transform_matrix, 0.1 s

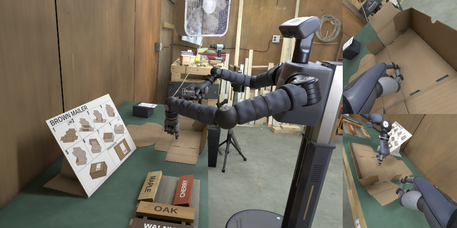R 506 -275 153, 2 17 -99, 76 63 12, 0, tips 33 78 94, 29 110 122, 5 40 64, -10 38 59, -22 37 55. L 608 84 25, -2 21 -98, -8 98 21, 0, tips 32 -78 95, 28 -110 121, 5 -40 64, -10 -37 59, -22 -37 55. Base. Camera 417 1315 579, 16 -94 -31, -98 -19 6
right matrix: -0.645 0.764 0.020 0.506 0.755 0.633 0.169 -0.275 0.117 0.124 -0.985 0.153; gripper: 0.000; thumb: 0.033 0.078 0.094; index: 0.029 0.110 0.122; middle: 0.005 0.040 0.064; ring: -0.010 0.038 0.059; little: -0.022 0.037 0.055
left matrix: -0.997 -0.075 -0.017 0.608 -0.077 0.975 0.206 0.084 0.001 0.207 -0.978 0.025; gripper: 0.000; thumb: 0.032 -0.078 0.095; index: 0.028 -0.110 0.121; middle: 0.005 -0.040 0.064; ring: -0.010 -0.037 0.059; little: -0.022 -0.037 0.055
base: 0.000 0.000 0.000

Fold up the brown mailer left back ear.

right matrix: -0.668 0.744 -0.012 0.516 0.739 0.666 0.105 -0.240 0.086 0.061 -0.994 0.169; index: 0.029 0.109 0.122
left matrix: -0.991 -0.130 -0.012 0.606 -0.129 0.958 0.254 0.093 -0.022 0.254 -0.967 0.042; index: 0.029 -0.103 0.124; ring: -0.010 -0.037 0.058
